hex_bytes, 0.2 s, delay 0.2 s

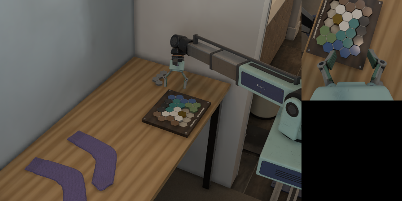R 127 1115 1641, -9 82 -56, -99 0 16, 86. Base. Camera 1194, 0 59 81, 100 0 0

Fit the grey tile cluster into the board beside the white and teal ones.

7C08727BC6F97E499A711800800800
